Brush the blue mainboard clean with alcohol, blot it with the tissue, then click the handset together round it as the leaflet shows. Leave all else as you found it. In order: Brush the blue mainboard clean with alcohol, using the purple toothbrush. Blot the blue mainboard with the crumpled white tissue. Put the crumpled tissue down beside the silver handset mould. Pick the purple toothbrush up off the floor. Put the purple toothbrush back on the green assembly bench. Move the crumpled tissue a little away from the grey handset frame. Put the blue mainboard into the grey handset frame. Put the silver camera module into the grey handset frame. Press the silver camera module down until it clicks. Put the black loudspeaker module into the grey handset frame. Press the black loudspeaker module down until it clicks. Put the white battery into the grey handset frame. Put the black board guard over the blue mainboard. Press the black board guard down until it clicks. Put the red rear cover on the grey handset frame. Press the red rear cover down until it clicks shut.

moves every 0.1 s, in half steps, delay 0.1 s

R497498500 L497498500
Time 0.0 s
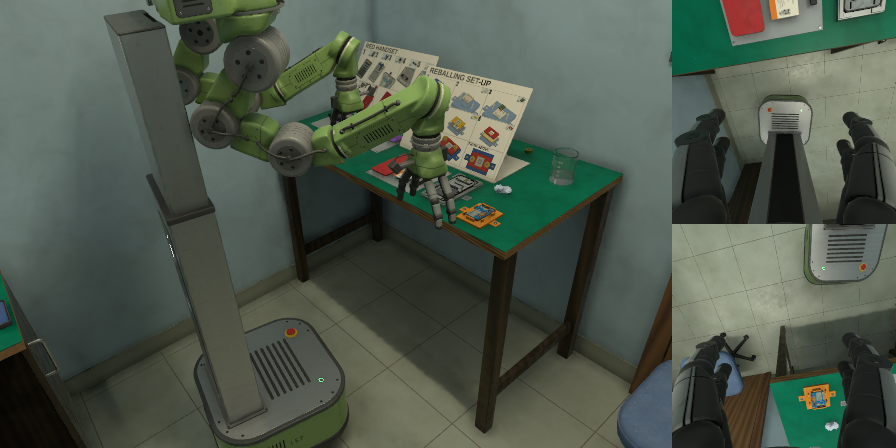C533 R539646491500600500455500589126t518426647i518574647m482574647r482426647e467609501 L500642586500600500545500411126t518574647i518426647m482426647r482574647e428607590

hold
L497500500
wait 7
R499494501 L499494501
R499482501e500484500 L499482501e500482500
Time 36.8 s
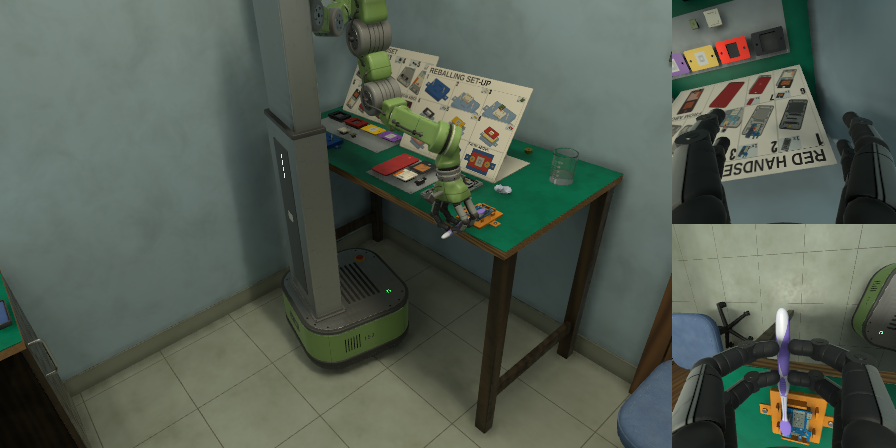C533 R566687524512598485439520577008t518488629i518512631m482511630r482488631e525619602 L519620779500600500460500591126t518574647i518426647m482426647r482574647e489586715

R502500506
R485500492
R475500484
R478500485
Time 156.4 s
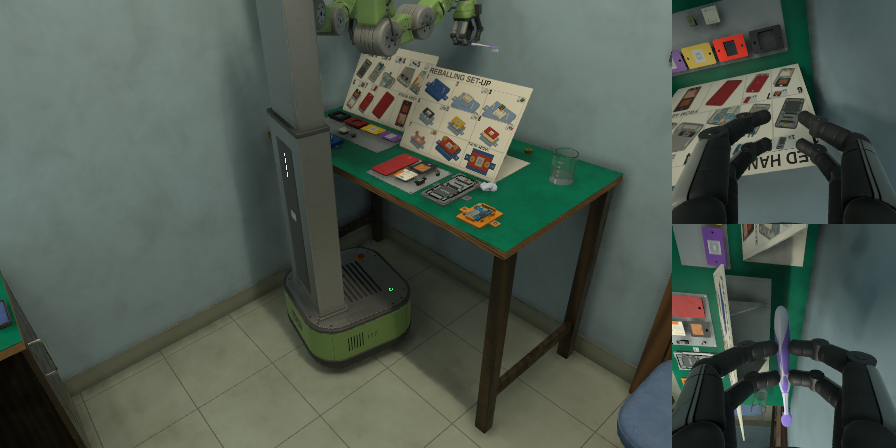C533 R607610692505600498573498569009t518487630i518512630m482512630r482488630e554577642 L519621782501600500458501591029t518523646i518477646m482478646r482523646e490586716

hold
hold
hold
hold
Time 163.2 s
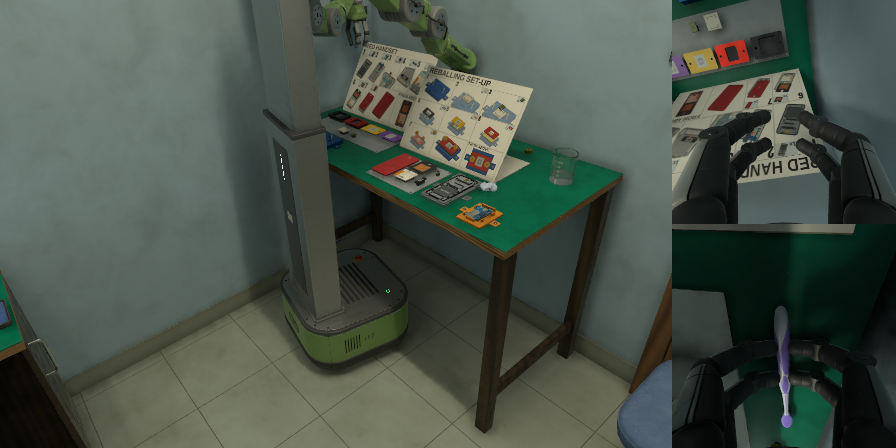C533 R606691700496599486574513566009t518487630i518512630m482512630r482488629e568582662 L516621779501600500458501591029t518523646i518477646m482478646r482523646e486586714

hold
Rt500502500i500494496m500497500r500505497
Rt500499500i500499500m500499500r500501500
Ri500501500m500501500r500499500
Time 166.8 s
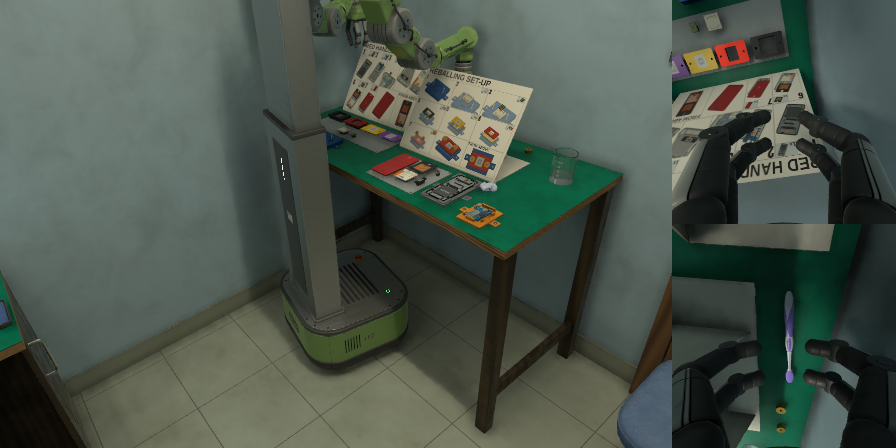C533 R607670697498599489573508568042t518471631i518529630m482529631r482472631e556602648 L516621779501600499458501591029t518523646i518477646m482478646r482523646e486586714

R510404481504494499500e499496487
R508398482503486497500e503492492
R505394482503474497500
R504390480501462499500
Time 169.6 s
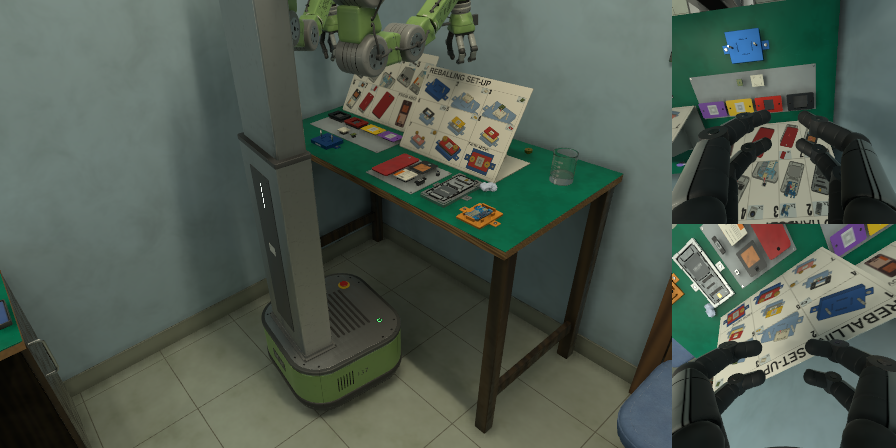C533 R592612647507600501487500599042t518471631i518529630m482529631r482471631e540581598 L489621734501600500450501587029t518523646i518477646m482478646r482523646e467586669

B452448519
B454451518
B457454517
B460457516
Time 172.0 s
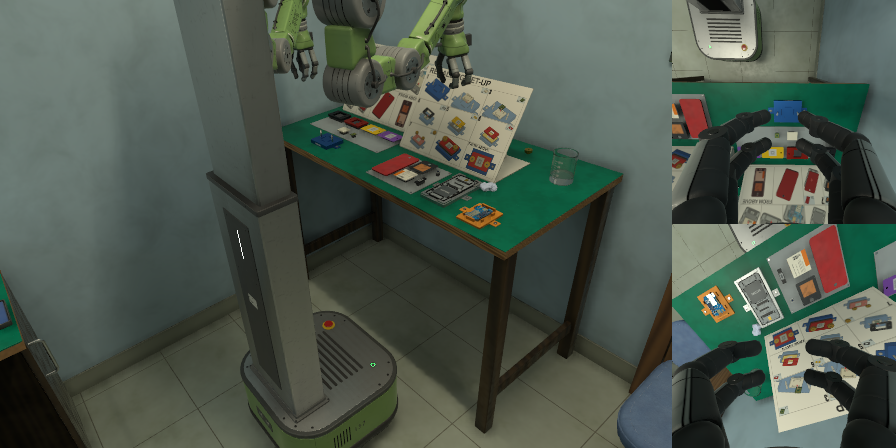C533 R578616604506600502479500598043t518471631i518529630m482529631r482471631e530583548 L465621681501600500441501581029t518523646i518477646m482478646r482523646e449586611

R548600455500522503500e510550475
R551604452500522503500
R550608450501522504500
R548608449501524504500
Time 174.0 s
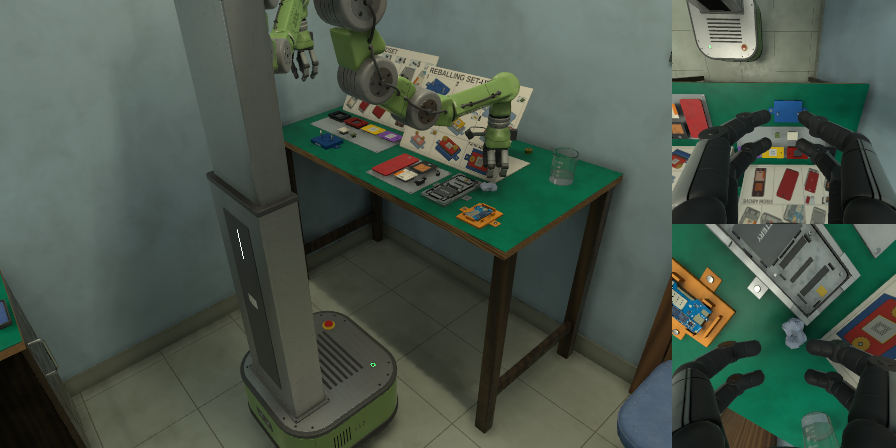C533 R605675578500600500513500599044t518470631i518530630m482530631r482470631e540604537 L465621681501600500441501581029t518523646i518477646m482478646r482523646e449586611

hold
hold
R500500497500488500500t500498500i500502500m500502500r500498500
R500500497500472500500
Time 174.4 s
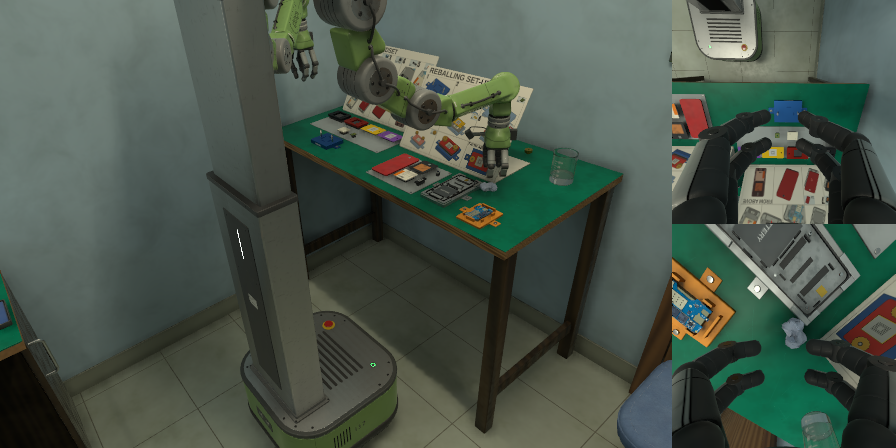C533 R605675578500600500513500599044t518470631i518530630m482530631r482470631e540604537 L465621681501600500441501581029t518523646i518477646m482478646r482523646e449586611

R502502496500450500500
R500504494500432500500
R502504493500420500500
R502504493500414500500
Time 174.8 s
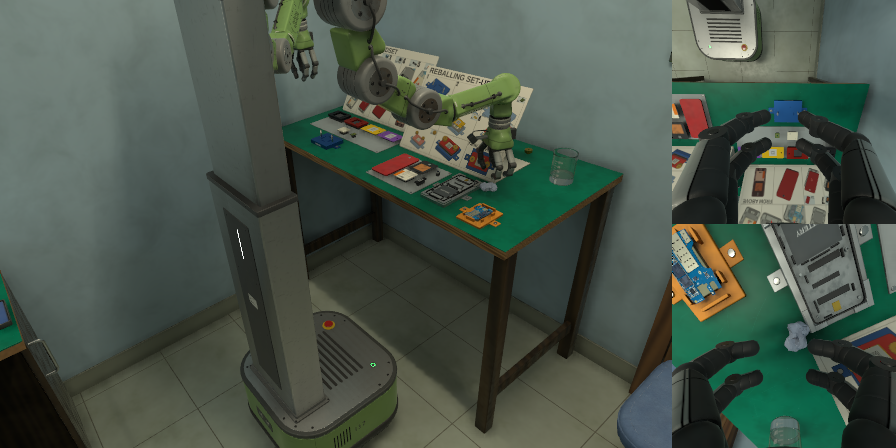C533 R605676578500600500473500596047t518468631i518532630m482532631r482469631e540604537 L465621681501600500441501581029t518523646i518477646m482478646r482523646e449586611

R502504493500414500500
R500506494500414500500
R502506496500412500500
R501506499500412500500
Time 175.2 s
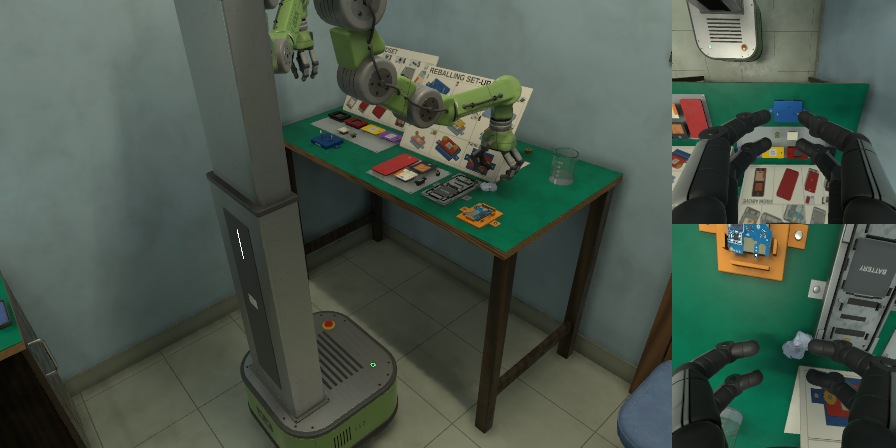C533 R606677577500600499422500562047t518468631i518532630m482532631r482469631e541603537 L465621681501600500441501581029t518523646i518477646m482478646r482523646e449586611

R501506501501412499500
R500506503501412499500
R500506503500412500500
R500508503500416500500
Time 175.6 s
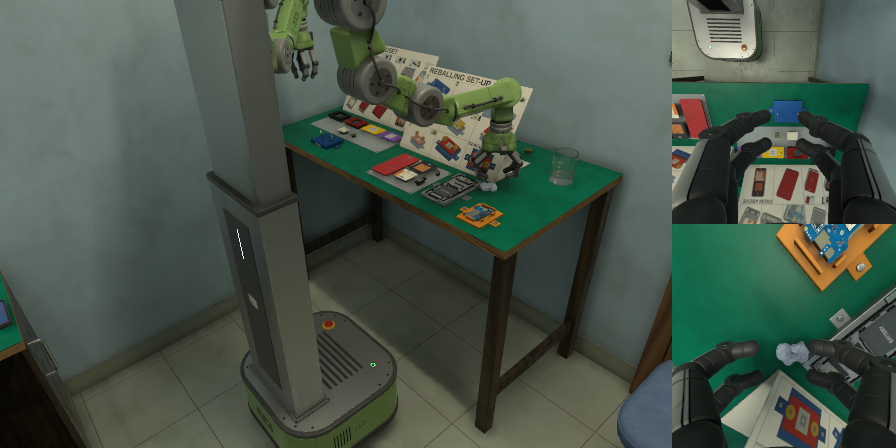C533 R606678577500600500400500503047t518468631i518532630m482532631r482469631e541602537 L465621681501600500441501581029t518523646i518477646m482478646r482523646e449586611

R500510503500424500500
R499510501500436500500
R500510500500456500500
R499510499500476500500
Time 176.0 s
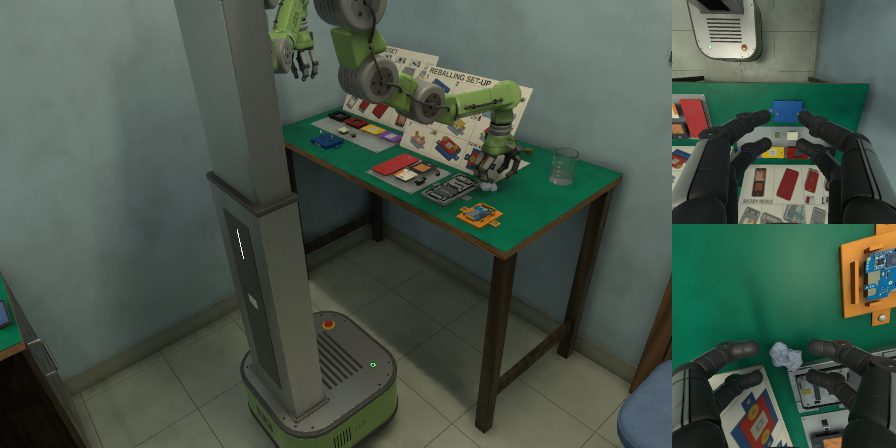C533 R606681578500600500411500454047t518468631i518532630m482532631r482469631e542601539 L465621681501600500441501581029t518523646i518477646m482478646r482523646e449586611

R499506499
hold
hold
hold
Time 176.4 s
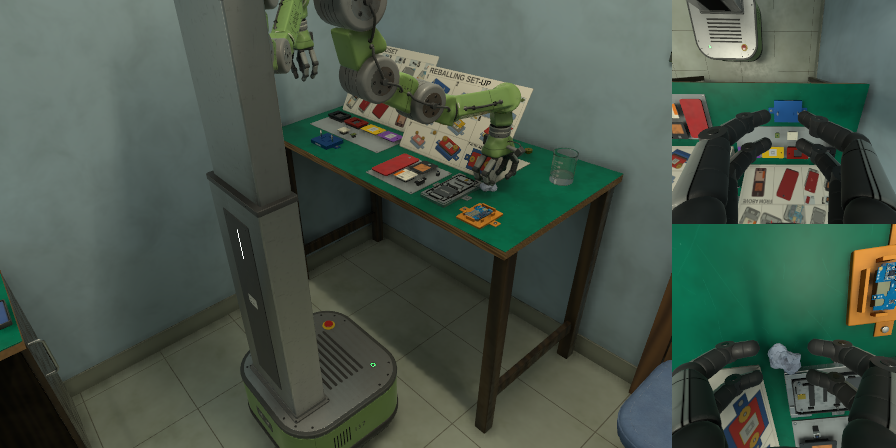C533 R606682578500600499415500448047t518468631i518532630m482532631r482469631e543601539 L465621681501600500441501581029t518523646i518477646m482478646r482523646e449586611

R499504499
R499514499
R497524497
R496530498
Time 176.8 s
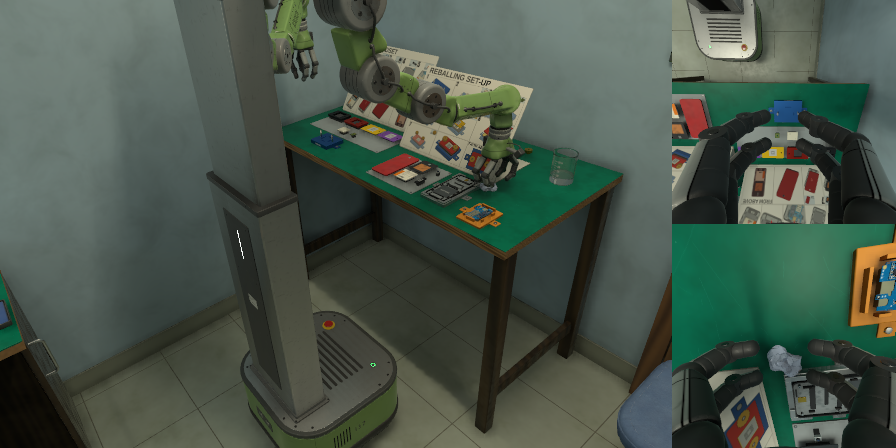C533 R606684578500600499415500448047t518468631i518532630m482532631r482469631e543601539 L465621681501600500441501581029t518523646i518477646m482478646r482523646e449586611

R496532498
R499528499
R497520497
R499510499
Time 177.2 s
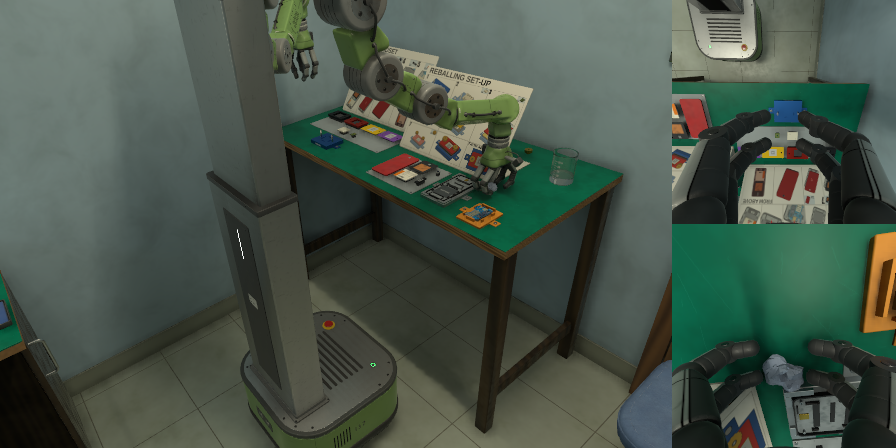C533 R606691578500600499414499448047t518468631i518532630m482532631r482469631e544602540 L465621681501600500441501581029t518523646i518477646m482478646r482523646e449586611

R499504499
hold
hold
hold
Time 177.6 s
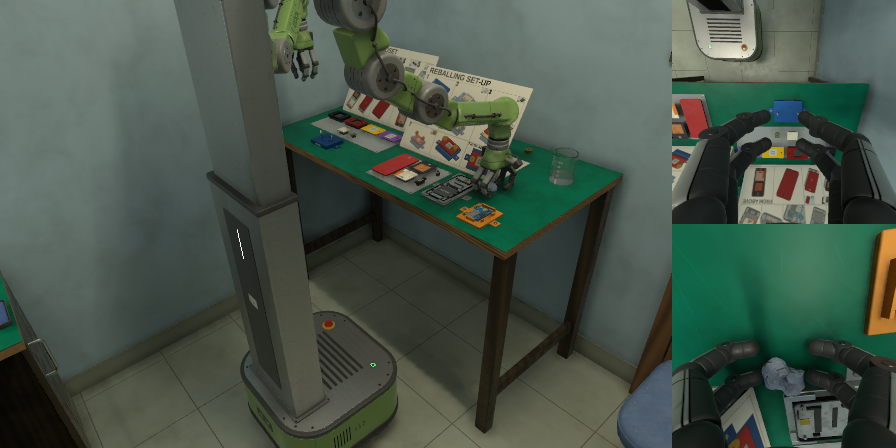C533 R606692578500600499414500448047t518468631i518532630m482532631r482469631e545602540 L465621681501600500441501581029t518523646i518477646m482478646r482523646e449586611

Rt500502500i500497500m500497500r500503500
Rt500507500i500492500m500492500r500509500
Rt500511500i500489500m500489500r500511500
Rt500505500i500495500m500495500r500505500
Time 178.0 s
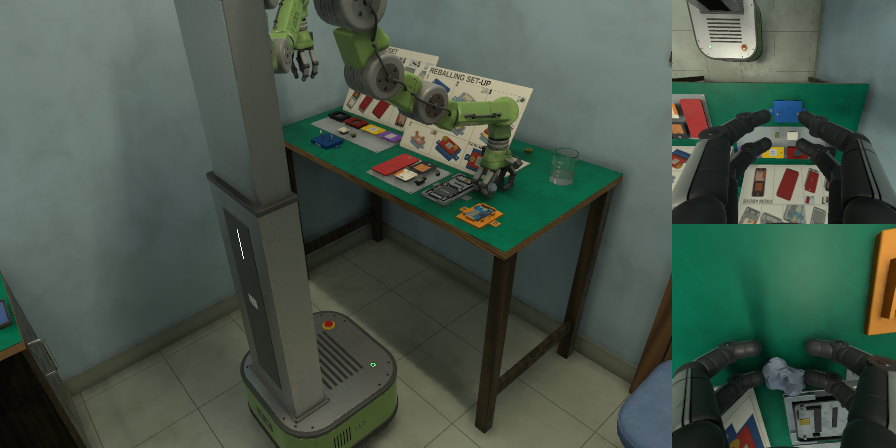C533 R606692578500600500414500448039t518472631i518527630m482528631r482473631e544602540 L465621681501600500441501581029t518523646i518477646m482478646r482523646e449586611

Rt500502500i500495500m500495500r500505500
Rt500501500i500497500m500496500
hold
Rt500503500
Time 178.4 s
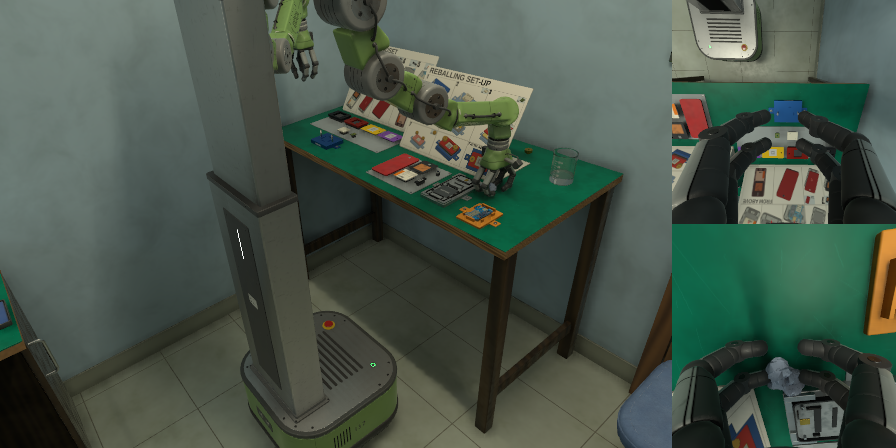C533 R606692578500600500414500448029t518477631i518522630m482523631r482477631e544602540 L465621681501600500441501581029t518523646i518477646m482478646r482523646e449586611

Rt500500499i500497499m500496498r500504498
Rt500502499i500494498m500493497r500508497
Rt500499500i500499500m500498499r500502499
Rt500502500i500498500m500496499r500504499
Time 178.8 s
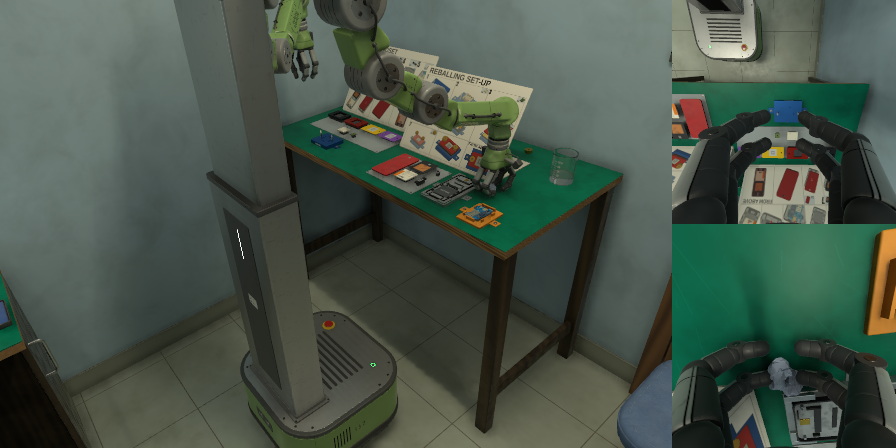C533 R606692578500600500414500448022t518479630i518517629m482519630r482481630e544602540 L465621681501600500441501581029t518523646i518477646m482478646r482523646e449586611

Rt500501501i500503502m500501501r500498501
Ri500503501m500501501
Rr500498501
hold
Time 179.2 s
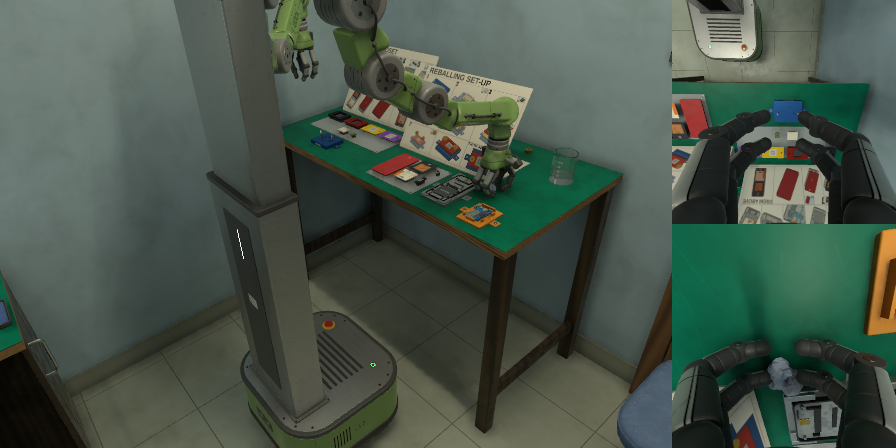C533 R606692578500600500414500448023t518480631i518519631m482521631r482479631e544602540 L465621681501600500441501581029t518523646i518477646m482478646r482523646e449586611

R500496497
R502494496500502500500m500499499
R503492492500512500500
R509492486501528499500r500501499
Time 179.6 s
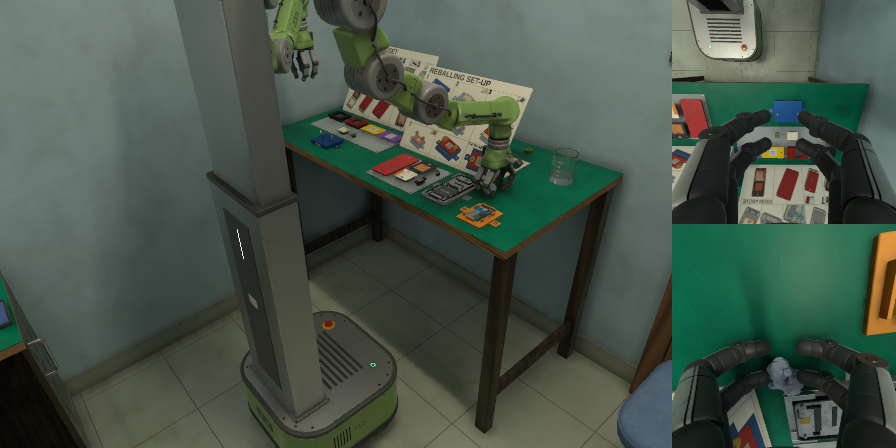C533 R606691578500600500414500449024t518480631i518520631m482521631r482479631e545602540 L465621681501600500441501581029t518523646i518477646m482478646r482523646e449586611

R514492485501540499500r500502499
R515496484500548500500
R515498487500552500500m500498499
R512500487500552500500
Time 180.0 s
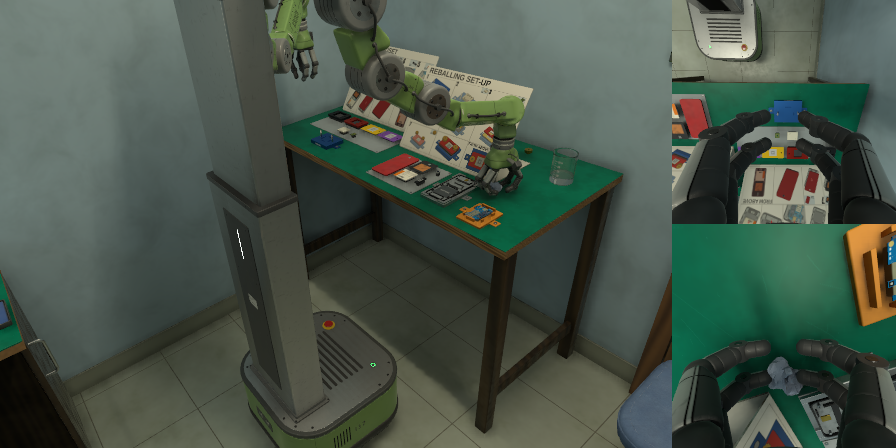C533 R609690575500600500404500472024t518480631i518520631m482521631r482479631e546602539 L465621681501600500441501581029t518523646i518477646m482478646r482523646e449586611

R510500491500548500500r500502499
R506504492500542500500
R506504495500528500500
R503504497500514500500
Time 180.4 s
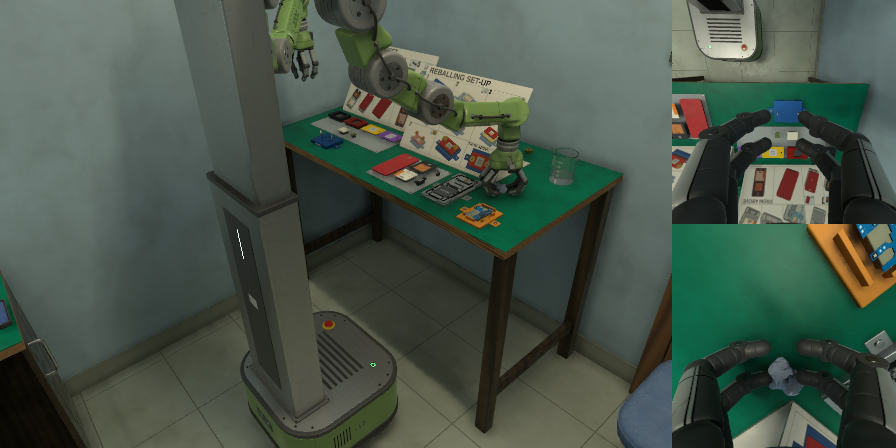C533 R611691573500600500401500510024t518480631i518520631m482520630r482480630e547602538 L465621681501600500441501581029t518523646i518477646m482478646r482523646e449586611

Rr500502500
R499502499
R499500499
Rm500498500
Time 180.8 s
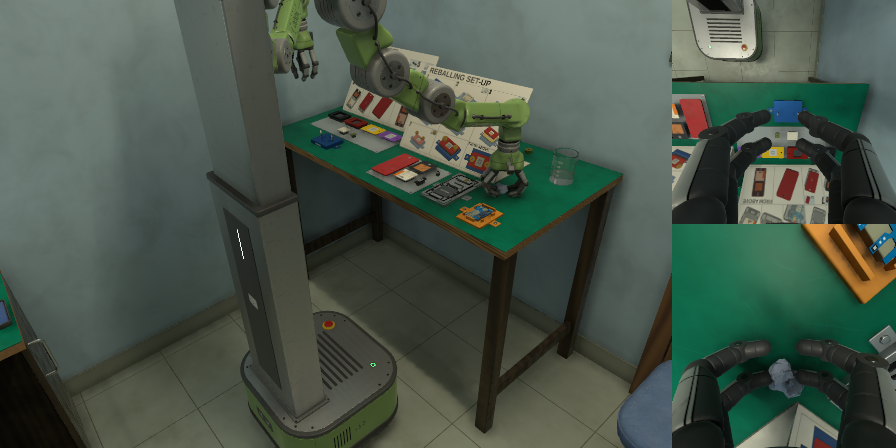C533 R612692573500600500401500514024t518480631i518520631m482520630r482480630e548602539 L465621681501600500441501581029t518523646i518477646m482478646r482523646e449586611

Rt500499500r500501500
Rt500494500i500506500m500505500r500494500
Rt500488501i500512500m500512499r500486500
Rm500515499r500484500
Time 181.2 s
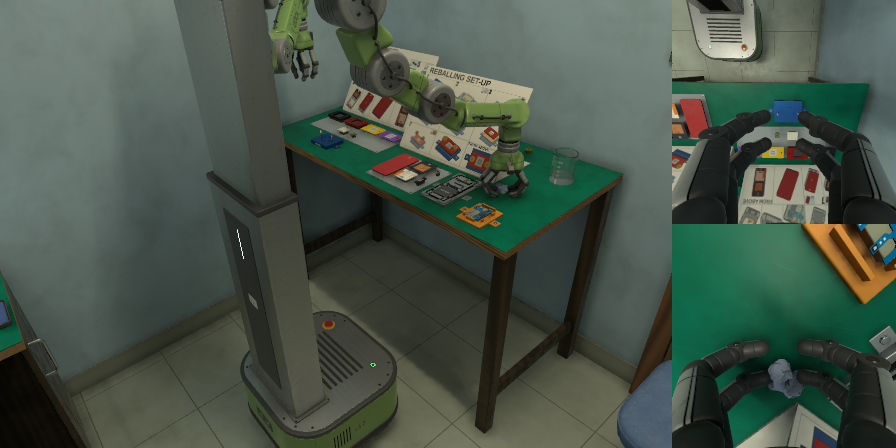C533 R612692573500600500401500513030t518477631i518523631m482522631r482478631e548602539 L465621681501600500441501581029t518523646i518477646m482478646r482523646e449586611

Rt500493500m500512500
Rm500504501r500497501
Rm500499501
R499492499
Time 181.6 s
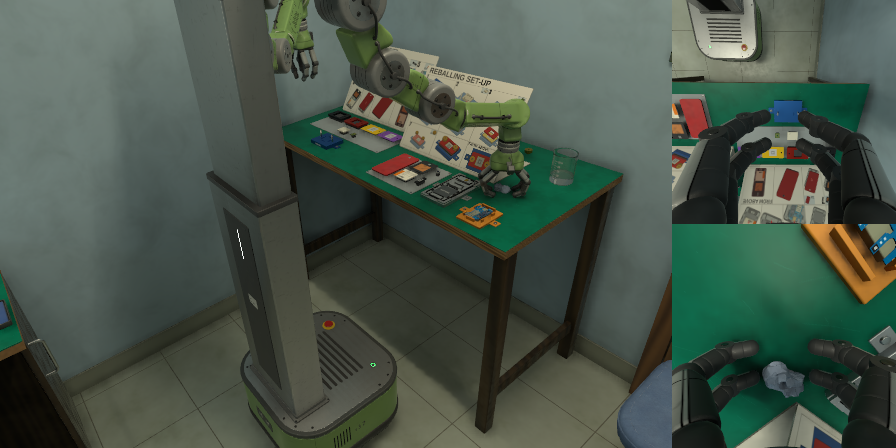C533 R612692573500600500401500513049t518468631i518532631m482535631r482465631e548602539 L465621681501600500441501581029t518523646i518477646m482478646r482523646e449586611

R499482499r500502500
R499470499
R497460497
R499458499
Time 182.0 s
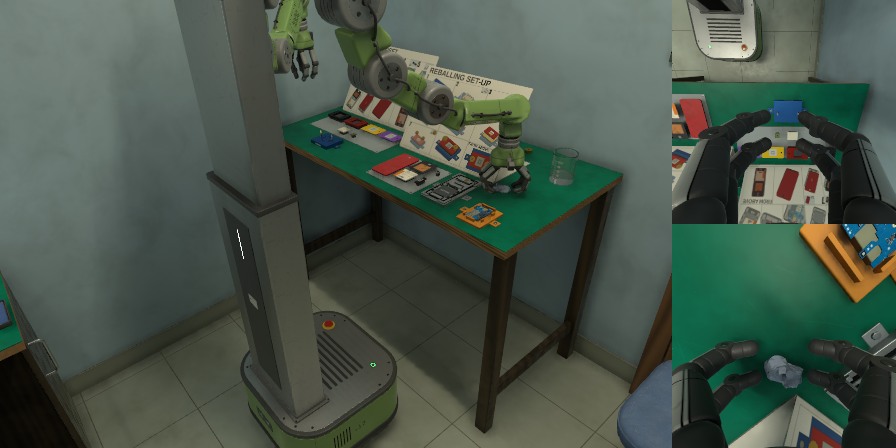C533 R612687573500600500401500513049t518468631i518532631m482533631r482467632e547602538 L465621681501600500441501581029t518523646i518477646m482478646r482523646e449586611

R499466499
R499480499
R499492499
hold
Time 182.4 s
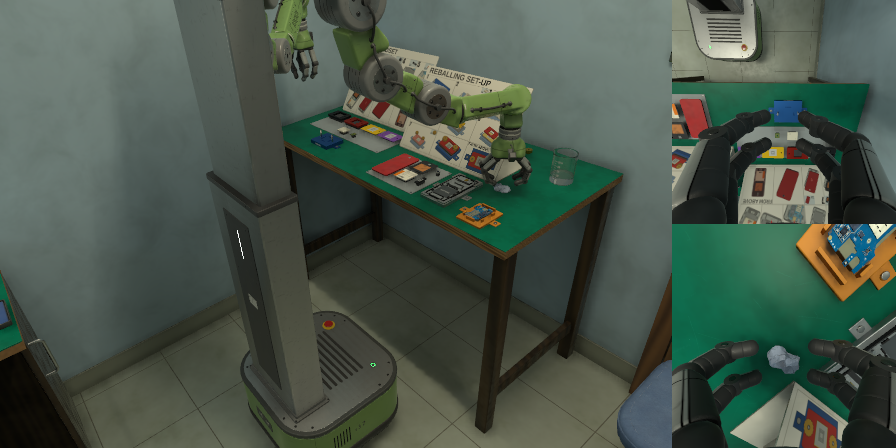C533 R612682573500600500401500513049t518468631i518532631m482533631r482467632e546602537 L465621681501600500441501581029t518523646i518477646m482478646r482523646e449586611

hold
R496498496500502500500m500499500
R485498484500510500500i500499500r500501500
R472498469500520500500t500503500i500495499m500495499r500505499
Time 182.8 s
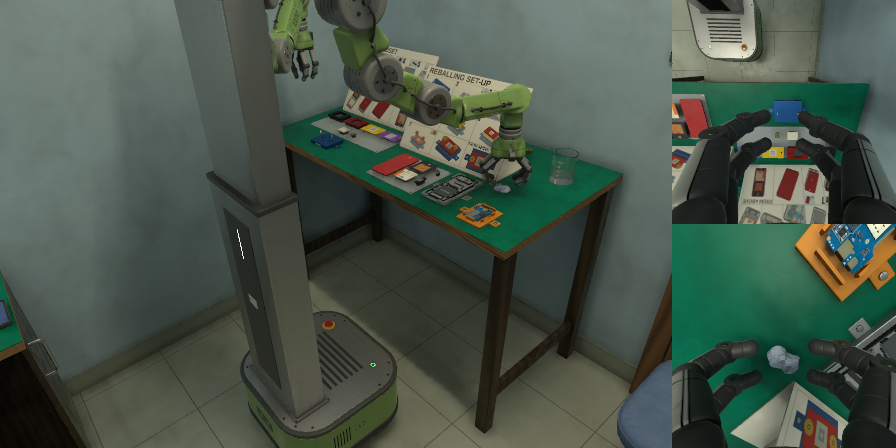C533 R611681573500600500401500515049t518468631i518532631m482532631r482467632e545602537 L465621681501600500441501581029t518523646i518477646m482478646r482523646e449586611

R451498448500536500500t500502499i500498500m500498499r500502499
R433498428500550500500i500499499
R423502416500558500500t500503498i500496498m500496498r500504498
R421504415500562500500t500502500i500499500m500500501r500501500e410522447
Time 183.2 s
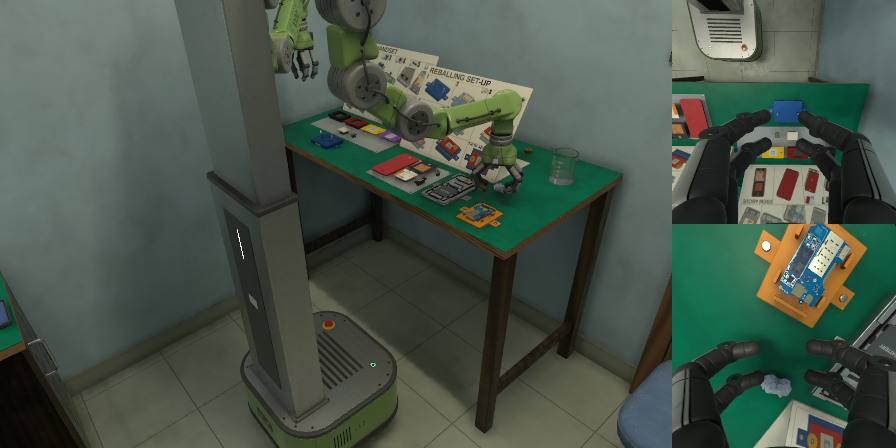C533 R603681563500600500407500537044t518470631i518529630m482530630r482470631e534607529 L465621681501600500441501581029t518523646i518477646m482478646r482523646e449586611

R423508416500560500500i500500501m500500501
R430508421499556501500t500500501
R443508436499544501500
R461504457499530501500
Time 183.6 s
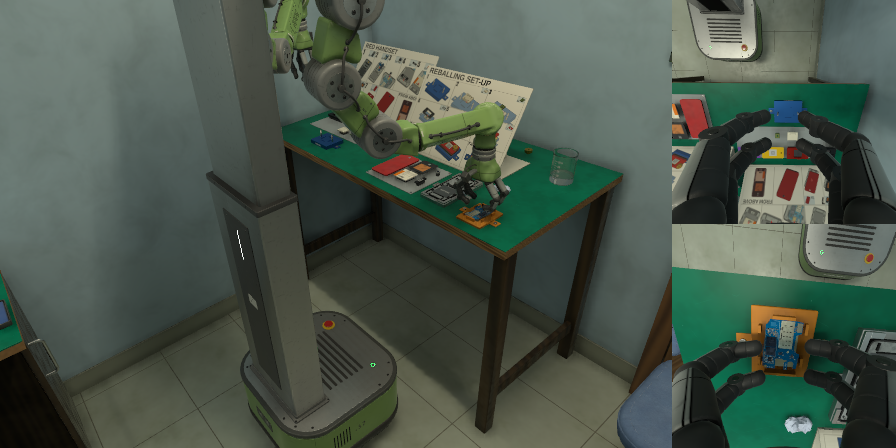C533 R587682546500600500431500572041t518472630i518529631m482529631r482471631e515612519 L465621681501600500441501581029t518523646i518477646m482478646r482523646e449586611

R479504479499516501500
hold
hold
hold
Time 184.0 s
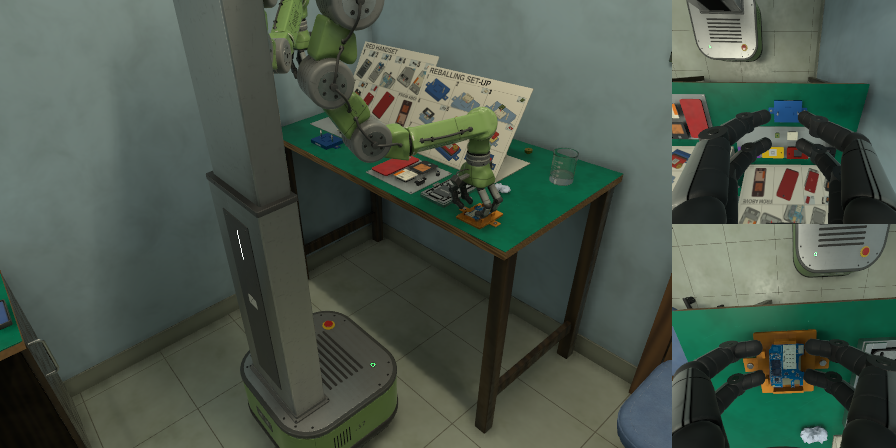C533 R582683541500600500442500581042t518471631i518529631m482529631r482471631e509612516 L465621681501600500441501581029t518523646i518477646m482478646r482523646e449586611

R499504499
R500508497500502500500
R501512499
R500516500501502499500
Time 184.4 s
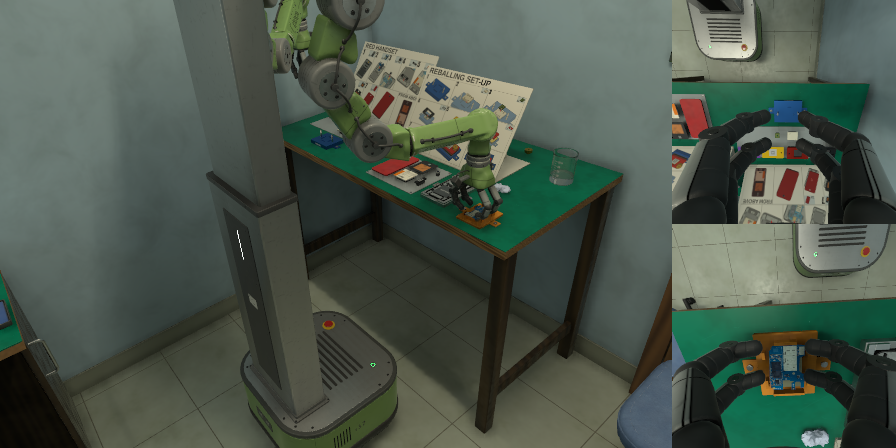C533 R582684541500600500442500582042t518471631i518529631m482529631r482471631e509612516 L465621681501600500441501581029t518523646i518477646m482478646r482523646e449586611

R500518500
R499518499500502500500
R499512499
R499506499
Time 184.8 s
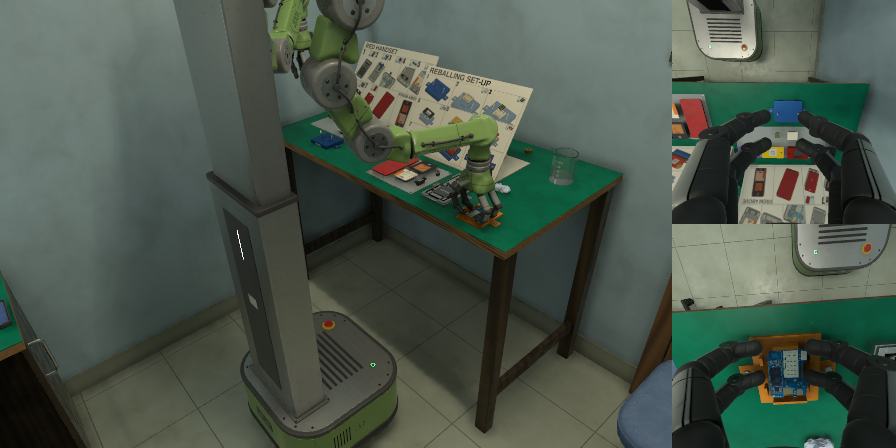C533 R582688541500600500444500583042t518471631i518529631m482529631r482471631e510613517 L465621681501600500441501581029t518523646i518477646m482478646r482523646e449586611

R499502499
hold
hold
Rt500503500i500497500m500497500r500503500
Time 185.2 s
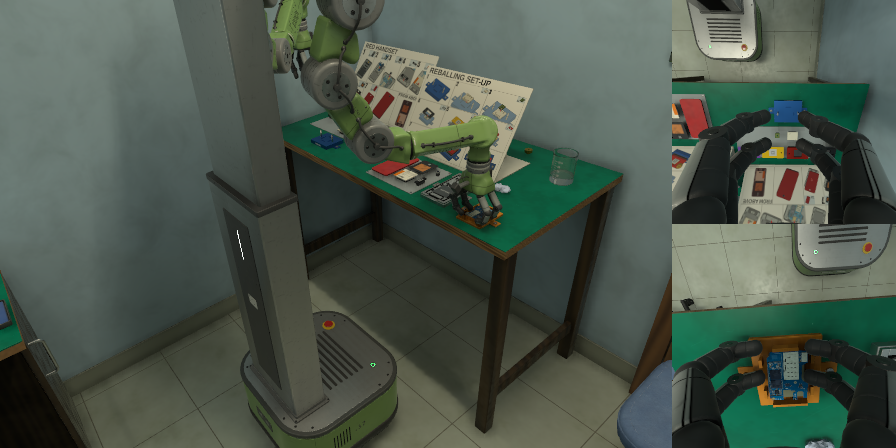C533 R582689541500600500444500583042t518471631i518529631m482529631r482471631e510613517 L465621681501600500441501581029t518523646i518477646m482478646r482523646e449586611

Rt500505500i500495500m500495500r500505500
Rt500505500i500495500m500495500
Ri500495500m500499500r500505500
Rt500502500m500500499
